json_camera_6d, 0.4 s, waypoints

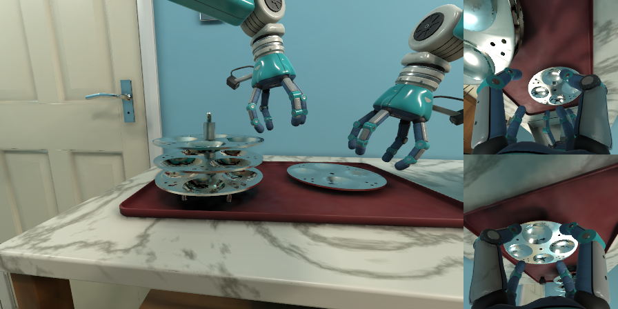R 279 -3 393, -32 90 29, -87 -16 -47, 80, tips 0 -47 123, 46 0 123, 0 46 123, -47 0 123. L 99 -64 406, 20 97 9, -30 -3 95, 80, tips 0 47 123, 46 0 123, 0 -46 124, -47 0 123. Base. Head 22 11. Camera 141, 0 -98 -20
{"right": {"position": [0.279, -0.003, 0.393], "rotation": [0.381, 0.405, -0.831, -0.866, -0.159, -0.474], "gripper": 0.080, "thumb": [0.000, -0.047, 0.123], "index": [0.046, 0.000, 0.123], "middle": [0.000, 0.046, 0.123], "ring": [-0.047, 0.000, 0.123]}, "left": {"position": [0.099, -0.064, 0.406], "rotation": [-0.932, 0.221, -0.286, -0.299, -0.028, 0.954], "gripper": 0.080, "thumb": [0.000, 0.047, 0.123], "index": [0.046, 0.000, 0.123], "middle": [0.000, -0.046, 0.124], "ring": [-0.047, 0.000, 0.123]}, "base": [0.000, 0.000, 0.000], "head": [0.379, 0.197]}

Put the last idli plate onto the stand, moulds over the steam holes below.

{"right": {"position": [0.279, 0.004, 0.394], "rotation": [0.381, 0.404, -0.831, -0.866, -0.159, -0.474], "gripper": 0.080, "thumb": [0.000, -0.047, 0.123], "index": [0.046, 0.000, 0.123], "middle": [0.000, 0.047, 0.123], "ring": [-0.046, 0.000, 0.123]}, "left": {"position": [0.134, -0.042, 0.428], "rotation": [-0.897, 0.286, -0.336, -0.344, 0.024, 0.939], "gripper": 0.080, "thumb": [0.000, 0.046, 0.124], "index": [0.047, 0.000, 0.123], "middle": [0.000, -0.047, 0.124], "ring": [-0.047, 0.000, 0.123]}, "base": [0.000, 0.000, 0.000], "head": [0.378, 0.197]}
